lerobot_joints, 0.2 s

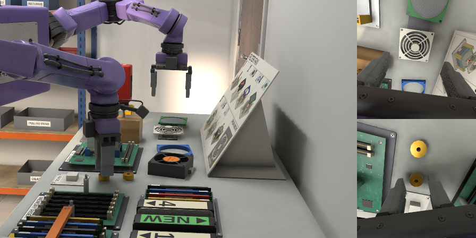R joints 98 41 71 115 63 90 7, 429 -116 32, 0 0 -100, 64 -77 0, 42. L joints 135 67 46 114 -46 -99 -6, 454 314 135, 0 -1 -100, 97 25 0, 94. Torso joints 706. Base. Camera 869 -1080 415, -26 94 -24, 96 28 4
{"right_j1.pos": 98.0, "right_j2.pos": 41.5, "right_j3.pos": 71.3, "right_j4.pos": 115.2, "right_j5.pos": 63.3, "right_j6.pos": 89.8, "right_j7.pos": 6.9, "right_grip.pos": 44, "left_j1.pos": 134.7, "left_j2.pos": 67.2, "left_j3.pos": 46.3, "left_j4.pos": 113.9, "left_j5.pos": -45.6, "left_j6.pos": -98.6, "left_j7.pos": -5.8, "left_grip.pos": 100, "t1.pos": 706.2, "forward.pos": 0.0, "left.pos": 0.0, "turn_left.pos": 0.0}

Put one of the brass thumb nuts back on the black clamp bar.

{"right_j1.pos": 97.7, "right_j2.pos": 41.4, "right_j3.pos": 71.2, "right_j4.pos": 115.2, "right_j5.pos": 63.0, "right_j6.pos": 89.5, "right_j7.pos": 7.3, "right_grip.pos": 44, "left_j1.pos": 134.7, "left_j2.pos": 67.2, "left_j3.pos": 46.3, "left_j4.pos": 113.9, "left_j5.pos": -45.6, "left_j6.pos": -98.6, "left_j7.pos": -5.8, "left_grip.pos": 100, "t1.pos": 706.2, "forward.pos": 0.0, "left.pos": 0.0, "turn_left.pos": 0.0}
